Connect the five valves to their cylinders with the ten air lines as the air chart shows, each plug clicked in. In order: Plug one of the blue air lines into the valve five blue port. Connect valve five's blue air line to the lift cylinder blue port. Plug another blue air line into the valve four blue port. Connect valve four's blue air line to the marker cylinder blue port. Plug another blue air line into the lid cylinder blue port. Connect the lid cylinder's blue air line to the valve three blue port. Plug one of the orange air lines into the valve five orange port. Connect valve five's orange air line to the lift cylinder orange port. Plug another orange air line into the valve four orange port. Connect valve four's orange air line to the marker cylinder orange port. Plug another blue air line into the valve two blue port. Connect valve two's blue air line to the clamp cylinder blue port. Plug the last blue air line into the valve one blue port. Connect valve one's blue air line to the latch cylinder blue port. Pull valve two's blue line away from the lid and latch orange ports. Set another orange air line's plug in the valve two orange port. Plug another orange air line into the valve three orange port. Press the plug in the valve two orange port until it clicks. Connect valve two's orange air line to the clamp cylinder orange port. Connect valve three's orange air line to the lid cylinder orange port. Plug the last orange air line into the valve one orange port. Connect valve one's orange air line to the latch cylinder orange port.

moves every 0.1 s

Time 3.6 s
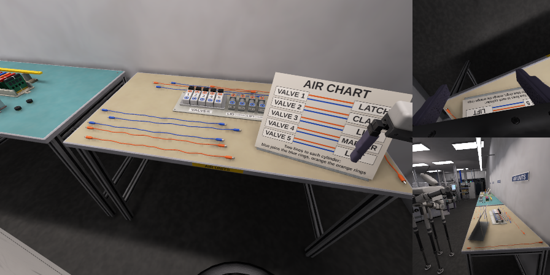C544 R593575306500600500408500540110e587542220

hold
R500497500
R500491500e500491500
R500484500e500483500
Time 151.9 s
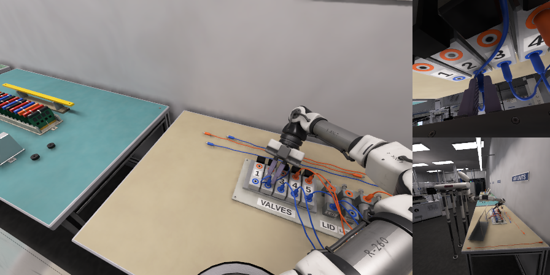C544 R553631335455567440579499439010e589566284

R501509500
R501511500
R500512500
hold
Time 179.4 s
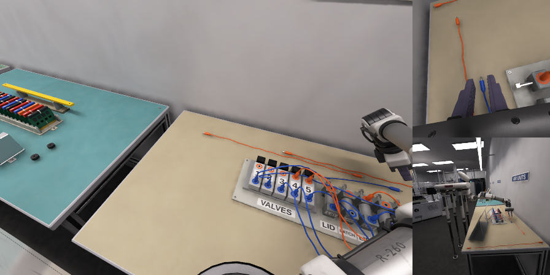C544 R666628337566568469458500409021e590558277

R515551501496498491500
R509546500498499496500
R505534500
R501519500
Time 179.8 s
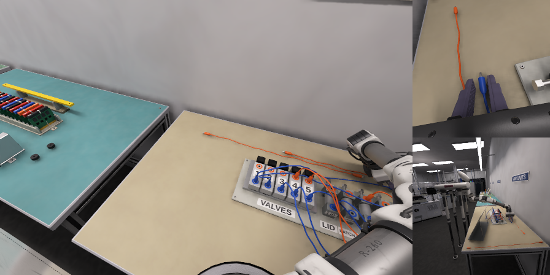C544 R669644337570564468459500409021e591571281

R501510500
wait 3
R499501500500500500479
hold
hold
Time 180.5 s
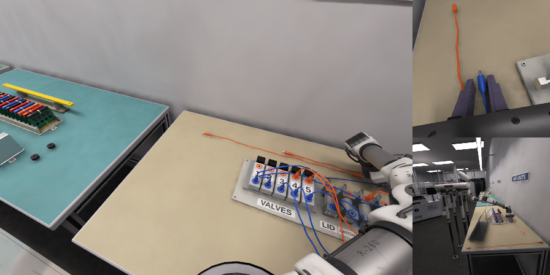C544 R669646337571563468459500409021e591573282

R500501500
hold
hold
hold
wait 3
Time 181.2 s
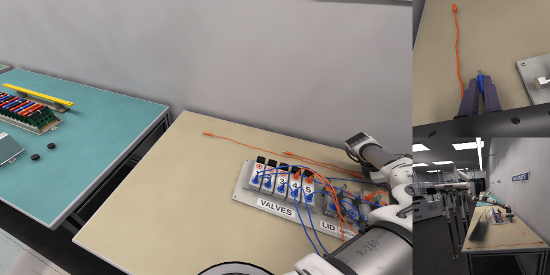C544 R669646337570563468459500409010e591573282

R500495500
R500484500
R500468500501497500500
R499453500501493501500
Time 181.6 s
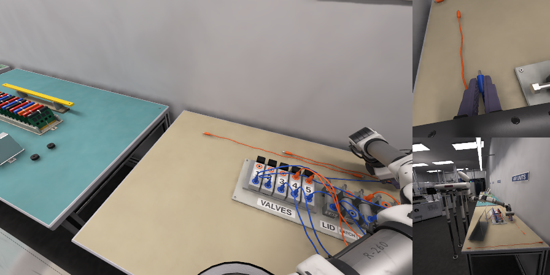C544 R669640337571564469460500408010e591569280

R496447500501484502500
R492449500500475504500e505456448
R488457499500468507500e506466437
R486465499500465511500e505481434
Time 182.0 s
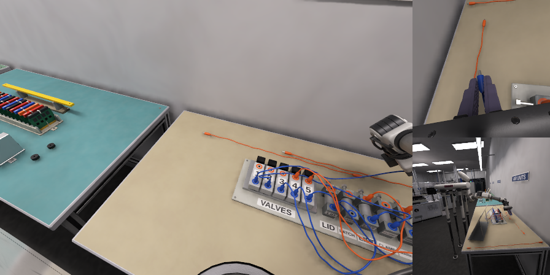C544 R665619337572569496496499400010e593552262

R484474498500465513500e504493439
R484480498499467513500e502499451
R483484498497470512500
R483488497496472512500
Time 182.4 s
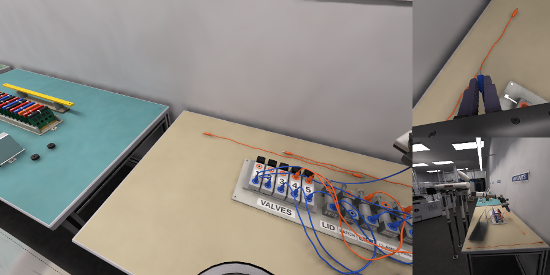C544 R659610336555581522539499408010e594550241

R482491497494472512500
R481492495493472512500
R477493494491471512500
R475493492489470512500
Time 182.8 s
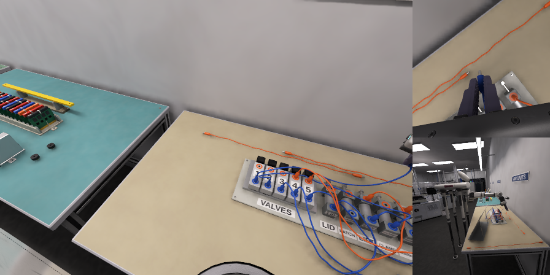C544 R652608335533590530568499426010e594552235

R471495491486468511500
R468496489483467510500
R465498485480468509500
R461499482477469509500
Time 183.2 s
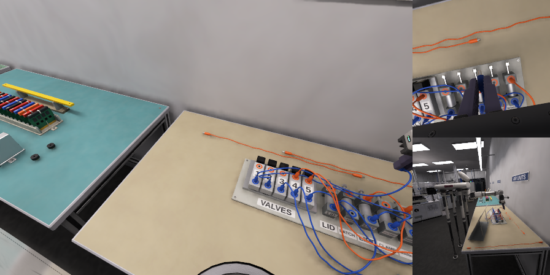C544 R637606329506599515595499468010e594552238

R457502478474476508500
R453506473470486507500
R453513470466494506500
R457521469464498505500
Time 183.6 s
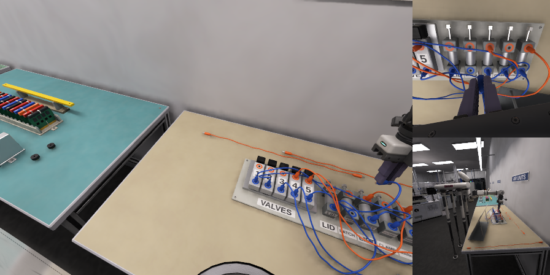C544 R619609319496597474599500487010e593547246

R466530473465500504500e498501538
R478537480469501503500
R488537489476501503500
R496532495484500502500
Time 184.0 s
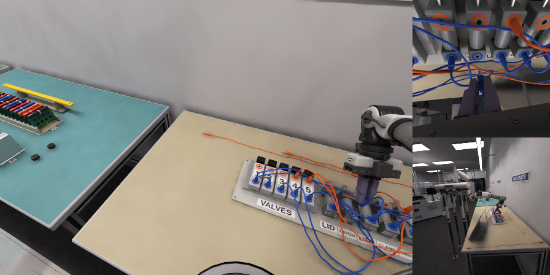C544 R611623312491580440599500486010e593551261

R499521499491500500500
hold
R500502500
hold
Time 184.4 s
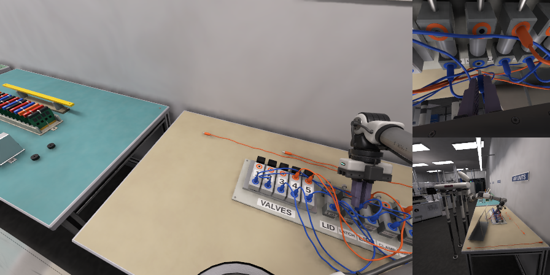C544 R611626311492576436599499486010e593555266

hold
R500504500e499499502
R500508500500500501500e498498504
R500510500e498498505
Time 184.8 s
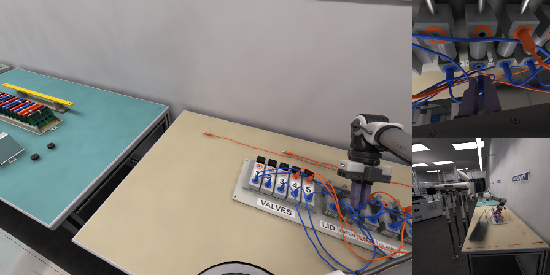C544 R611628311491576436599500486010e593555266

R500509500e499499504
R500509500e499499503
R500509500e500502502
R500509500e501504501
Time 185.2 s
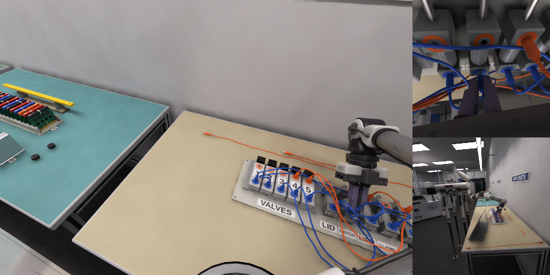C544 R611631311491576436599500486010e593555268

R500511500
R500511500
R500512500
hold
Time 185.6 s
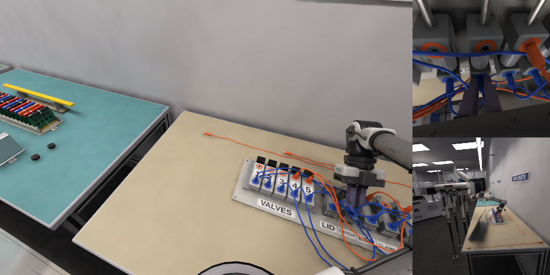C544 R611633312491576435599500486010e593556269

hold
R500503500
R500499500
hold
R500498500
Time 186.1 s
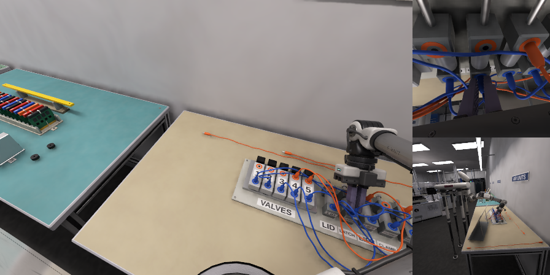C544 R610633311491576436599500486010e593556268

hold
hold
R500499500500500500511
hold
R500500501
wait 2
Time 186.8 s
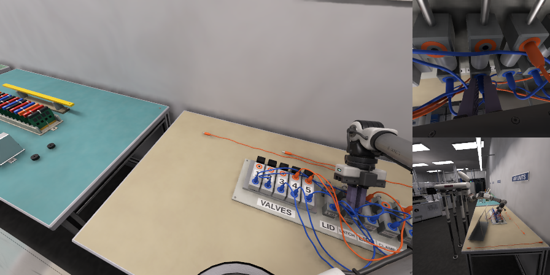C544 R611633311491576436599500486010e593556268

R500498501500499499500
R501490505503496499500
R503480509507492499500
R507470513514484500500
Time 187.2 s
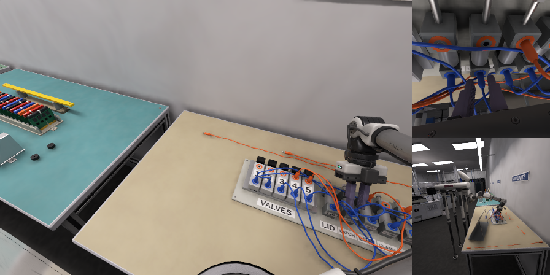C544 R611629313495579439600499491021e592553266

R511465516520475501500
R513465518523469503500
R511469518524467506500e503495457
R507476518522467509500e506508458
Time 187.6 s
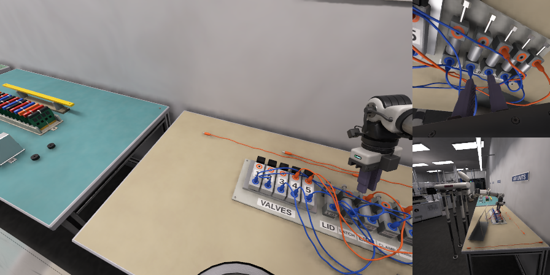C544 R615616320510594466595500530021e592544253

R503484517521466510500e507515463
R496494517518465511500
R491507515514464512500
R489527513508465509500
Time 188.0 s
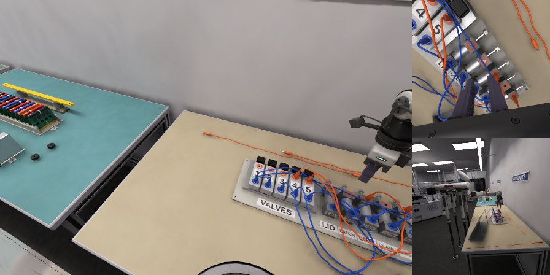C544 R615612326506600493574500567021e594551241

R490543509504467505500
R492544505501475502500
R496534502501485501500
R499519500
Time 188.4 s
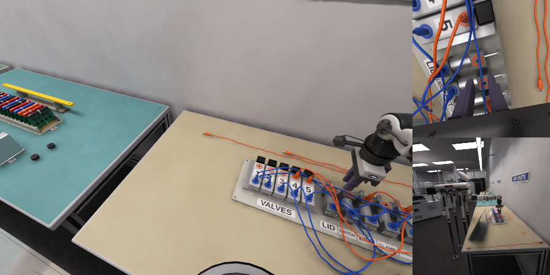C544 R611628329500600499541501591021e597562241

R500508500500498500500
hold
hold
R500499499
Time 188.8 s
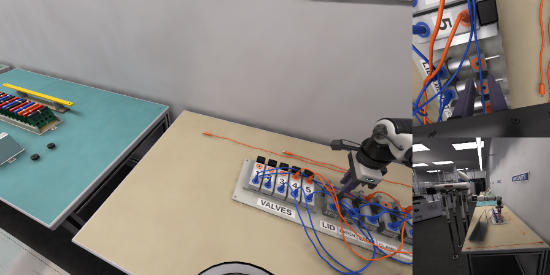C544 R611630329500600499539501592021e597563241

R500505499
R500515500
R500519500
R500512500
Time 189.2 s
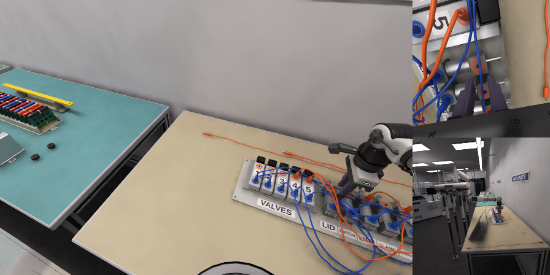C544 R611635329500600499539501592021e597565241

hold
hold
R500500500500500500479
hold
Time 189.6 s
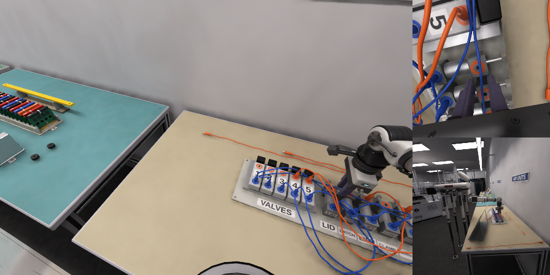C544 R611635329500600499539501592021e597565241

hold
hold
hold
hold
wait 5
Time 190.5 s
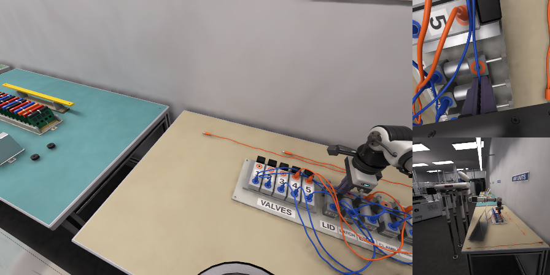C544 R611635329500600499539501592002e597565241

R501498502
R502497505
R505496511
R507498517
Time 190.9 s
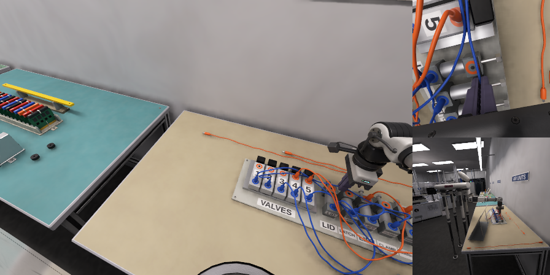C544 R612634331500600499539501592002e598565243

R508500520
R508503519
R506506515
R504510511
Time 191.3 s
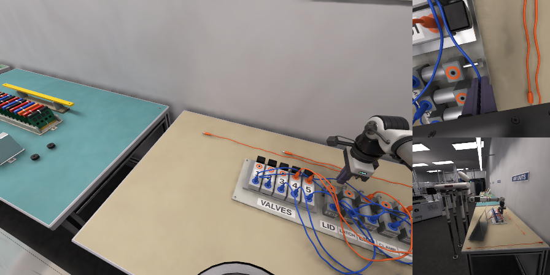C544 R615636339500600499539501592002e598567251

R503511507
R502510504
R501507501
R500504500
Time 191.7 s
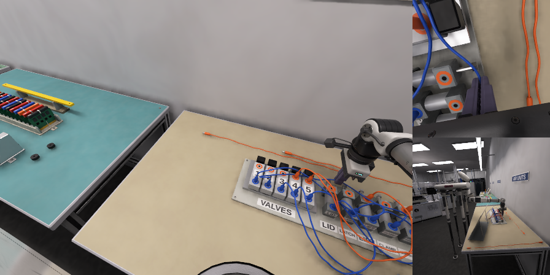C544 R616639340500600499539501592002e598569253

hold
hold
R500500500500500500519
hold
hold
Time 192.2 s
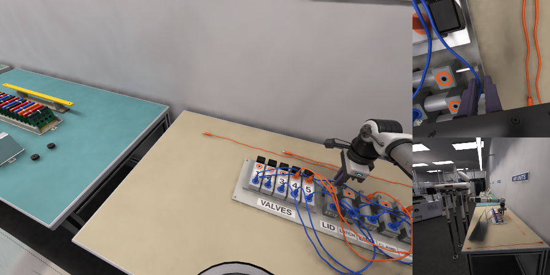C544 R616640340500600499539501592019e598569253

hold
hold
R500501500
hold
hold
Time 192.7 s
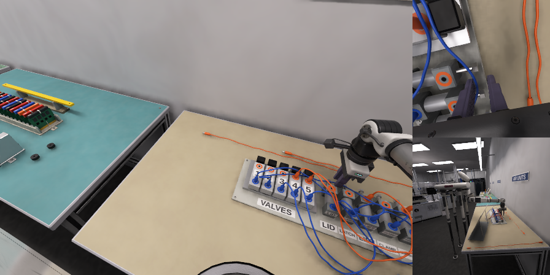C544 R616640340500600499539501592021e598569253

R500499500
R500496500
R500491500
R500485500
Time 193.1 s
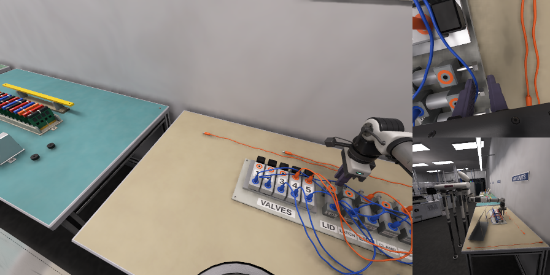C544 R616638340500600499539501592021e598568253

R500481500
R500481500
R500484500
R500490500
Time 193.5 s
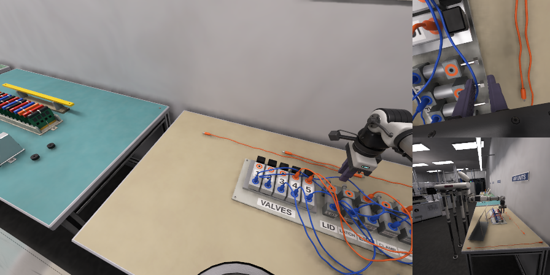C544 R616631340500600499539501592021e597565253

hold
hold
hold
R499500497
R498500494
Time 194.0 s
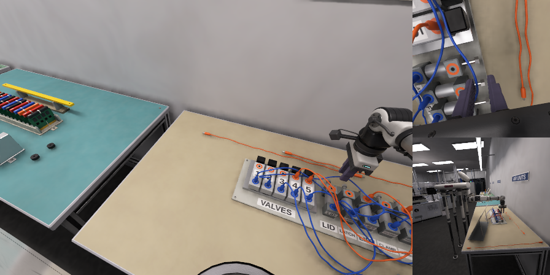C544 R616630340500600499539501592021e597564252

R497498490
R495496490
R495489492
R494484495
